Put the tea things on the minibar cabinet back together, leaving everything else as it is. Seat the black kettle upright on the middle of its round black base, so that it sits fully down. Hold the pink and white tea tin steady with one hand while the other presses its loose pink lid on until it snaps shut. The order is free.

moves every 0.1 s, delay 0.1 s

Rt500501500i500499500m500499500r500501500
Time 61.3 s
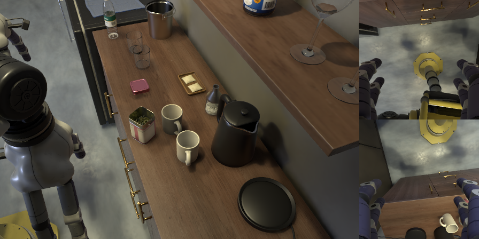C548 R436656329500600500475500597202t529383735i529616735m471616735r471384735e374593231 L364659435500600500525500403202t529617735i529383735m471383735r471617734e321597542

R506501503501499498500t500512500i500488500m500488500r500512500
R516503509503497496500
R526505515506494493500t500510499i500489499m500489499r500511499
R534507519508492491500t500506499i500490499m500490499r500510499
R539507522509492489500t500505500i500489500m500489500r500511500
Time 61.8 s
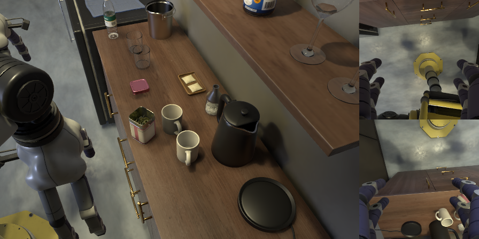C548 R445658334507600506469497595180t529396734i529603735m471603735r471397735e375595232 L364659435500600500525500403202t529617735i529383735m471383735r471617734e321597542

R543507524510492487500t500506500i500488500m500488500r500512500
R543507524511491487500t500508500i500495500m500495500r500505500
R544508524511491486500t500508500i500495500m500495500r500505500e509518491
R544508523511492486500i500499500m500499500r500501500e508518491
R544507524511491486500t500502501i500488501m500488501r500512501e510521491
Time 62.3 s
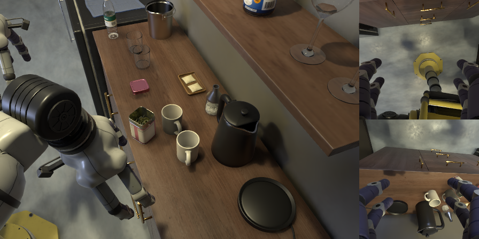C548 R468662347523594524452489587157t529408734i529590734m471590734r471410734e382604232 L364659435500600500525500403202t529617735i529383735m471383735r471617734e321597542

R545508524512491486500t500502500i500498500m500498500r500502500
R545508523512491486500t500503501i500494501m500494501r500506501
R544508523512492486500t500503500i500504500m500504500r500496500
R545508523512492486500
R545509524511492486500
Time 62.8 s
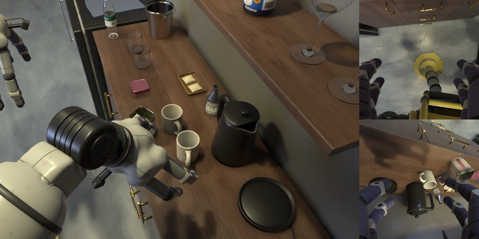C548 R493665361536581546435487575148t529412735i529585735m471585735r471415735e390617231 L364659435500600500525500403202t529617735i529383735m471383735r471617734e321597542

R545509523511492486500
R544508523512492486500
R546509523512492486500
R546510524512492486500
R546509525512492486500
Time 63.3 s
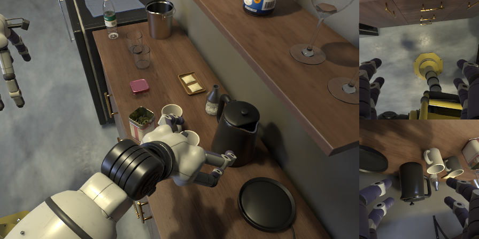C548 R517669375542563566420490560150t529412735i529588735m471588735r471412735e400636236 L364659435500600500525500403202t529617735i529383735m471383735r471617734e321597542

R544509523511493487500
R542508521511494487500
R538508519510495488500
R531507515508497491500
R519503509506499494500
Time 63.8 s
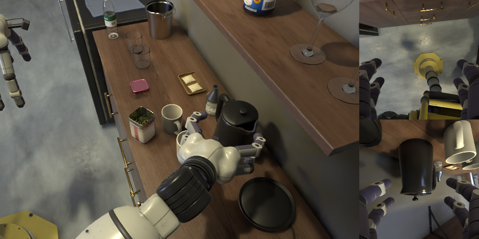C548 R538673388540542581411498545150t529412735i529588735m471588735r471412735e409660252 L364659435500600500525500403202t529617735i529383735m471383735r471617734e321597542

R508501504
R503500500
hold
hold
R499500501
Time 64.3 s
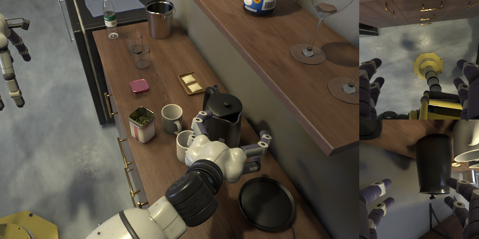C548 R542673389541537583410500545150t529412735i529588735m471588735r471412735e410666257 L364659435500600500525500403202t529617735i529383735m471383735r471617734e321597542

R494498506497499501500
R489497513494496502500
R484496523492494503500
R483500530491494504500t500502500i500501500m500501500r500499500
R493507534493496503500t500506500i500495500m500495500r500505500
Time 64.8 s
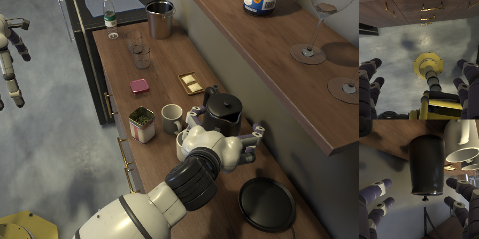C548 R537673394536544582408500540150t529412735i529588735m471588735r471412735e410661262 L364659435500600500525500403202t529617735i529383735m471383735r471617734e321597542

R504515534496498501500t500502500i500498500m500498500r500502500
R510520531t500505500i500493500m500493500r500507500
R511518528t500497500i500501500m500501500r500499500
R509512523t500503500i500493500m500493500r500507500
R507509517t500498500i500503500m500503500r500497500
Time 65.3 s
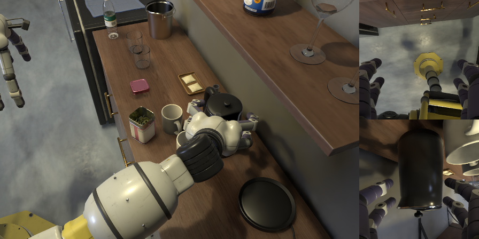C548 R538681412530550581406500535142t529416735i529584735m471584735r471416735e410660287 L364659435500600500525500403202t529617735i529383735m471383735r471617734e321597542

R505505508
hold
hold
Rt500506499i500497499m500497499r500503499
hold
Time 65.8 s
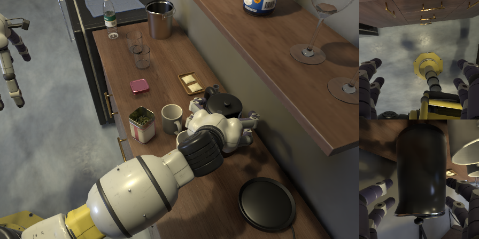C548 R540682415532550581407501536144t529415735i529585735m471586735r471415735e410660295 L364659435500600500525500403202t529617735i529383735m471383735r471617734e321597542

Rt500505500i500496500m500496500r500504500
Ri500499500m500495500r500505500
R500500500m500494500r500506500
hold
Rt500502500m500495500r500505500
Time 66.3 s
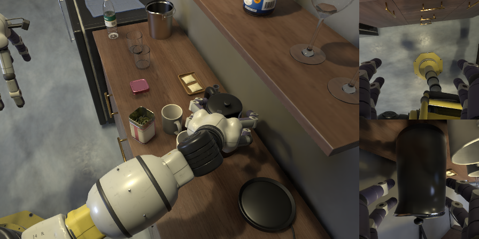C548 R539682416532550581407501536136t529421735i529583734m471578734r471422734e410660294 L364659435500600500525500403202t529617735i529383735m471383735r471617734e321597542

Rm500495500r500505500
Rt500503500m500495500r500505500
Rt500503500m500500501r500505500
Rm500501500r500505500
Rt500502500r500505500
Rt500497500r500505500
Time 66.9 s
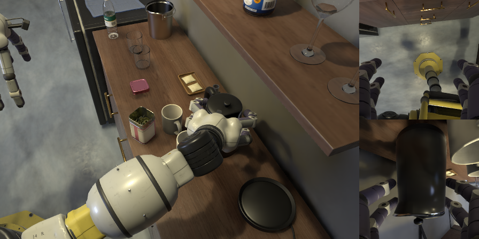C548 R539682416532550581407501536132t529425735i529583734m471576735r471429734e410660294 L364659435500600500525500403202t529617735i529383735m471383735r471617734e321597542

Rr500505500
Rr500505500
Rr500505500
Rr500505500
Rr500505500
Rt500503500i500496500m500497500r500503500
Rt500511500i500485501m500485500r500513499
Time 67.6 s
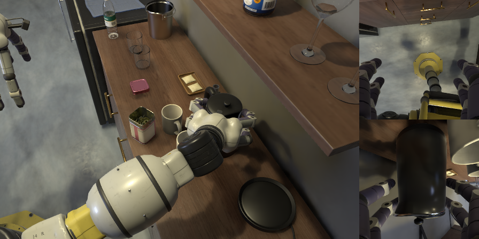C548 R540682416532550581407501536135t529422735i529583734m471577734r471438734e410660294 L364659435500600500525500403202t529617735i529383735m471383735r471617734e321597542

Rt500519499i500472500m500473499r500525496
Rt500523498i500463498m500464496r500535493
Rm500466496
hold
hold
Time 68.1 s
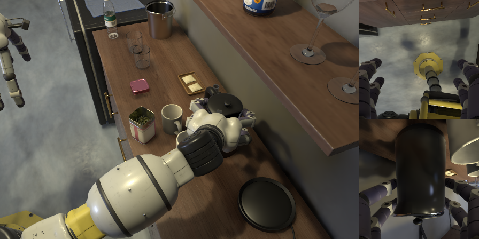C548 R539682416531550581407500536120t529432735i529578735m471572735r471438734e410660295 L364659435500600500525500403202t529617735i529383735m471383735r471617734e321597542

Rr500536493
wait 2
R500491498
R501482495500502500500
R504474486501505500500
R506471475501509499500
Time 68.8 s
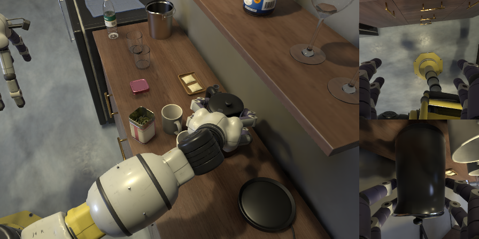C548 R540680415533551580407500538120t530432735i529578735m471572735r471438734e409658294 L364659435500600500525500403202t529617735i529383735m471383735r471617734e321597542

R511480463500513499500
R513488456501516500500
R513492452502517500500e497481445
R513492452502517500500e494477454
R514491452501517500500e492473465
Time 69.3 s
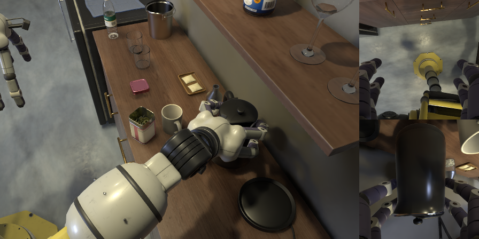C548 R547672396553550569420501560120t530432735i529578735m471572735r471438734e409650269 L364659435500600500525500403202t529617735i529383735m471383735r471617734e321598543

R514491454500516501500e490472475
R515493453500517501500e490470482
R516493454500518500500
R520494459500517500500
R524496463500517500500
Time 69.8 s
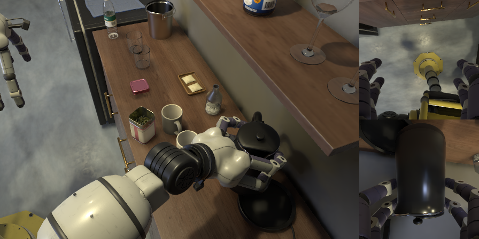C548 R557670370572549548444500583120t530432735i529578735m471572735r471438734e404634256 L364659435500600500525500403202t529617735i529383735m471383735r471617734e321597542

R527500468499516501500
R524503477499513500500
R516506487500509499500
R507509494500505499500
R502506498
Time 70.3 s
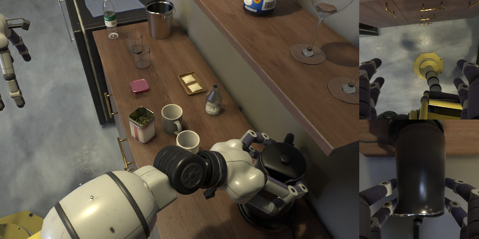C548 R569672355581550529466500594120t530432735i529578735m471572735r471438734e404632262 L364659435500600500525500403202t529617735i529383735m471383735r471617734e321597542

hold
hold
hold
hold
hold
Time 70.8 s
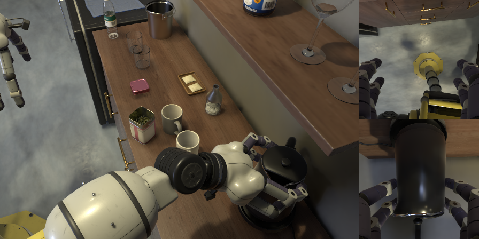C548 R570674354582550527468501595120t530432735i529578735m471572735r471438734e404632263 L364659435500600500525500403202t529617735i529383735m471383735r471617734e321597542

R499499499
R500500497
R500501495501500499500
R500502496
R499502498
R499501500
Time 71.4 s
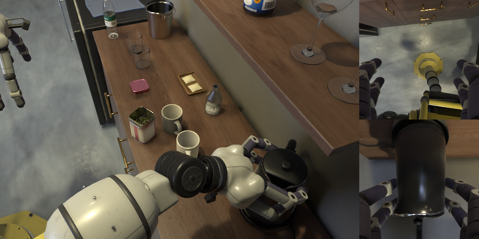C548 R570676353582550527468501595120t530432735i529578735m471572735r471438734e404632262 L364659435500600500525500403202t529617735i529383735m471383735r471617734e321597542

R499500500
R499501500
R499502500
R500504501
R500503500
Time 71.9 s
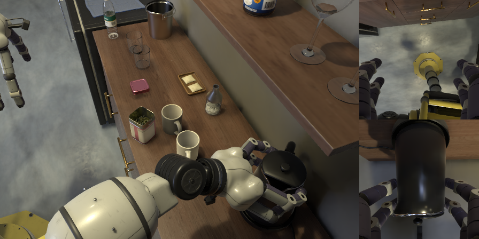C548 R570678353582550527468501595120t530432735i529578735m471572735r471438734e405633261 L364659435500600500525500403202t529617735i529383735m471383735r471617734e321597542

R499504500
R499506501
R499498500501500500500
R499498500
hold
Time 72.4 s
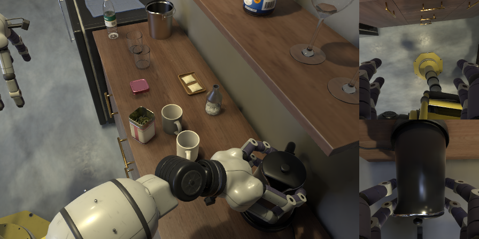C548 R570678353582550528468500595120t529432735i529578735m471572735r471438734e405634261 L364659435500600500525500403202t529617735i529383735m471383735r471617734e321597542

hold
hold
hold
R499498500
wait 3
Rt500514499i500471499m500472498r500531495 L509504506500504500500t500496500i500504500m500504500r500496500
R500500500500500500500t500506500i500488500m500488500r500513499 L519508512500509500500t500488500i500512500m500512500r500488500
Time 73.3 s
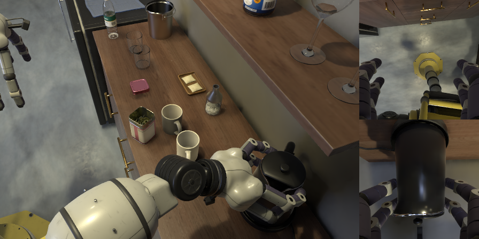C548 R570678353582550528468500595120t529432735i529578735m471572735r471438734e405634261 L364659435500600500525500403202t529617735i529383735m471383735r471617734e321597542

Rt500499500i500501500m500501500r500499500 L529512518500513500500t500488500i500512500m500512500r500488500
Rt500497500i500503500m500503500r500498500 L534514522500515500500t500490500i500511500m500511500r500489500e510520509
R500500500t500496500i500505500m500505500r500496500 L537515524500516500500t500494500i500511500m500511500r500489500e510521509
R499499500t500485500i500514500m500514500r500478500 L540517526500517499500t500495500i500511500m500511500r500489500e511523509
R492496497t500482500i500516500m500516500r500472499 L541517525501517498500t500495500i500511500m500511500r500489500e511520507
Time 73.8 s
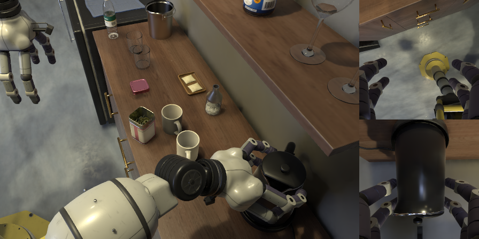C548 R570678353582550528468500595127t530429735i529581735m471575735r471435735e405634261 L379665444499600499500499400176t529602735i529400735m471400735r471600735e327608547

R483491493t500487500i500509500m500510500r500480500 L540516525501517498500t500493500i500511500m500511500r500489500e510518505
R473482490i500499500m500502500r500494500 L540515525501517498500t500492500i500511500m500511500r500489500e509517504
R466480489t500514500i500495500m500494500r500507500 L541517525501517498500t500492500i500511500m500511500r500489500e509517504
R462480489501500503500t500518500i500489500m500489500r500511500 L541517525501517498500t500492500i500511500m500511500r500489500e510515502
R460482491504501505500t500511500i500489500m500489500r500511500 L541516525502518497500t500491500i500511500m500511500r500488500
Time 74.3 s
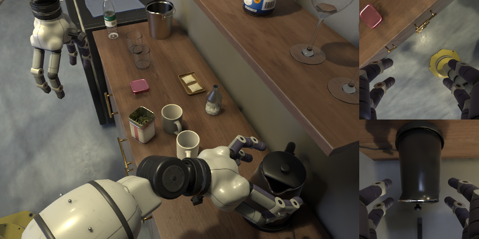C548 R559672349583549527468501595151t530415735i529592735m471587735r471413735e400625250 L401674458498600498467498406148t529591735i529417735m471417735r471583735e333619550

R463490499508503508500t500501500i500489500m500489500r500512500 L540516525502517497500t500491500i500511500m500511500r500488500
R469499506511505511500i500489500m500489500r500512500 L540516525501517497500t500491500i500512500m500512500r500488500
R475506510513506514500t500500499i500489500m500489500r500512500e497498494 L542517526501517498500t500490500i500511500m500511500r500489500e510512498
R477506512514506514500t500504500i500489500m500488500r500512500e499500497 L542517526502518498500t500490500i500505500m500505500r500495500e511510496
R478506512514505513500t500507500i500488500m500495500r500505500e500502496 L541516524502517497500t500490500i500504500m500504500r500496500e512509496
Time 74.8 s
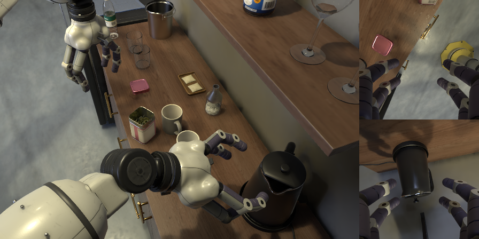C548 R541668350578555530477481596124t530426735i529575735m471570735r471431735e394618239 L423683472498600498438497422117t529577735i529434735m471434735r471565735e340628550

R479508511514505513500t500510500i500489500m500495500r500505500 L540516525501517497500t500489500e512510496
R479508512514506512500t500510500i500495500m500497500 L540516525501517497500t500499499i500506499m500506499r500494499e513511495
R478508512514506513500t500505500i500496500 L541517525502517497500t500492499i500516498m500516498r500484498e514510493
R478508512514506513500i500497500m500497500r500503500 L540520524502517497500t500497500i500504500m500504500r500496500e514509492
R480507511513505511500t500505499i500489499m500490499r500510499 L536521522501515498500i500495501m500496501r500505501
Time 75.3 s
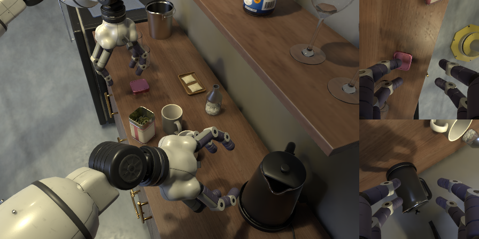C548 R529672356569563536496453588099t530438735i529563735m471562735r471439735e393619237 L445692485498600499415497447097t529565734i529443734m471443734r471557734e348634546

R485506509510503509500t500501500i500499500m500499500r500500499 L524518514501510497500i500491501m500491501
R490504507507501506500m500502500r500498500e499498498 L512513507502504497500
R490504507505500505500e489473508 L505510503502501497500
R491502505505501505500e481455516 L504510502501501498500
R493501502505503505500e481458517 L504512504501502499500
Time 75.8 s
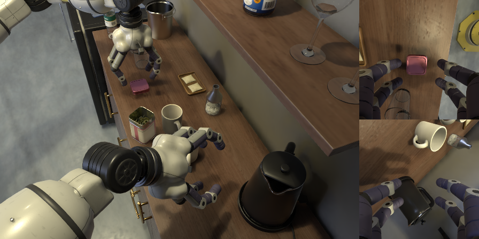C548 R521675361562565543509439578095t530439735i529560735m471560735r471440734e391616236 L456701492499600499408499462097t529562735i529439735m471439735r471561735e353638544

R491502502505503506500e484467516 L504512502501502499500
R485505505508504508500e484470516 L503513500
R480505510512506511500e485473514 L501513501
R478507511513507512500e487478511 L500508501
R479507511513506512500e490485507
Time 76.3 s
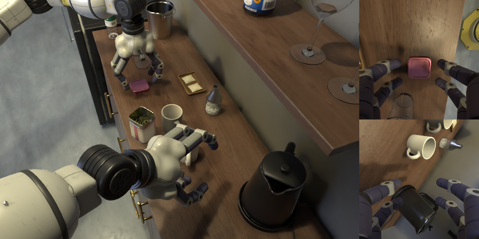C548 R513677365557565550524429566096t530439735i529560735m471561735r471440735e382597244 L457708493500600500407500464097t529562735i529439735m471439735r471561735e353641545

R479507511513505512500e493491502
R479507511513505512500e495495498
R478509511513506512500e497498496
R477508512513506512500e498500493
R477508512514505512500e499502491
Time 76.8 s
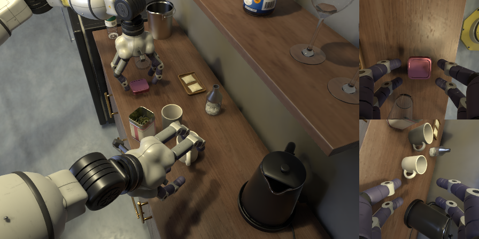C548 R502680371551563559547422542096t530439735i529560735m471561735r471440735e377591245 L457708493500600500407500464097t529562735i529439735m471439735r471561735e353641545

R478508511514505512500
R478509511514505512500
R479508511513505512500
R478508511513505511500
R477508512514505511500
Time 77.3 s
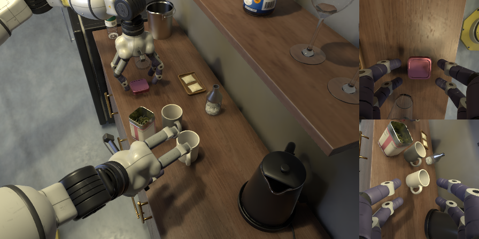C548 R490684377546556569567427515096t530439735i529560735m471561735r471440735e376592240 L457708493500600500407500464097t529562735i529439735m471439735r471561735e353641545

R478509511514505511500
R478508512515505512500
R477509512515505512500
R478508511514505511500
R477509512515505511500e514541470
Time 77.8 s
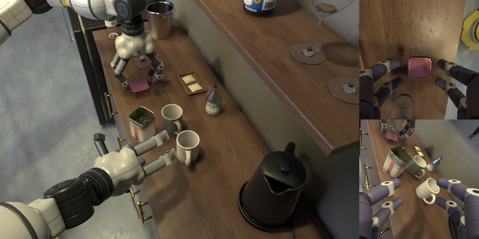C548 R479688384544548576580441491096t530439735i529560735m471561735r471440735e379600231 L457708493500600500407500464097t529562735i529439735m471439735r471561735e353641545

R477509513515505511500e518553468
R478509511515504511500e518562467
R478508511515504511500e517566469
R478508511515505511500e517572474
R479508512515505510500e515573476
